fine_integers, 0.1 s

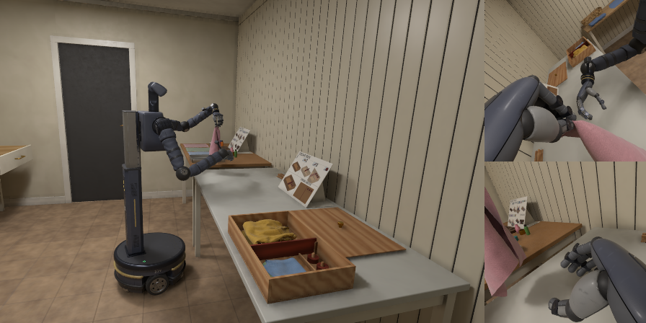R 534 -162 171, 1 83 -55, 95 16 26, 49, tips 15 15 124, 21 79 125, 4 79 125, -12 80 122, -28 82 109. L 558 46 397, -7 -37 -93, 16 91 -37, 0, tips 13 -42 124, 22 -49 125, 2 -48 126, -13 -47 122, -28 -49 109. Base. Camera -378 -2128 605, 47 86 -21, 88 -47 4
53440,-16183,17112,-13990,-19096,-10285,4947,1482,1462,12445,2091,7891,12513,411,7928,12525,-1246,7972,12171,-2780,8194,10929,55840,4592,39746,-2676,-30383,5902,0,1319,-4220,12421,2177,-4948,12542,233,-4812,12616,-1288,-4668,12174,-2784,-4901,10927,0,0,0

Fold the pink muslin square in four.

53796,-15868,17084,-13756,-19280,-10074,4950,1497,1463,12440,2086,7883,12509,414,7935,12521,-1243,7957,12170,-2775,8213,10927,55836,4591,39754,-2689,-30381,5905,0,2034,-7933,10364,1866,-2770,11472,551,-3591,11923,-1287,-4662,12174,-2767,-4956,10924,8,0,0
